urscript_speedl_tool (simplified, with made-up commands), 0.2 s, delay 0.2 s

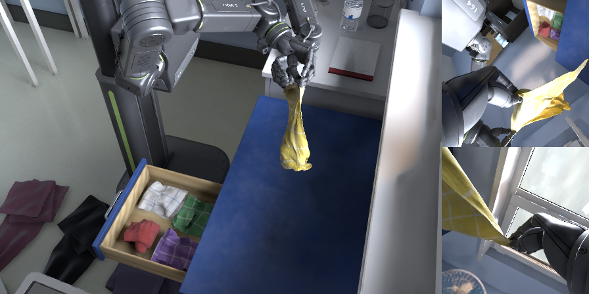R 164 678 745, -7 37 -92, 100 0 -7, 0, tips 11 39 104, 19 43 106, 2 38 106, -10 38 102, -24 39 92. L 157 823 899, 6 3 -100, 99 -9 5, 0, tips 11 -34 105, 15 -41 105, 3 -40 105, -11 -38 102, -23 -40 92. Base. Camera 1217, -2 77 64, 100 3 0

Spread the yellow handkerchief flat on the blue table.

right: speedl(in_tool([0.000, 0.000, 0.000, 0.00, 0.00, 0.00]), a=5)
right: rq_move(255)
right: set_thumb([0.000, 0.000, 0.000])
right: set_index([0.000, 0.000, 0.000])
right: set_middle([0.000, 0.000, 0.000])
right: set_ring([0.000, 0.000, 0.000])
right: set_little([0.000, 0.000, 0.000])
left: speedl(in_tool([0.000, 0.000, 0.000, 0.00, 0.00, 0.00]), a=5)
left: rq_move(255)
left: set_thumb([0.000, 0.000, 0.000])
left: set_index([0.000, 0.000, 0.000])
left: set_middle([0.000, 0.000, 0.000])
left: set_ring([0.000, 0.000, 0.000])
left: set_little([0.000, 0.000, 0.000])
set_base([0.000, 0.000, 0.00])
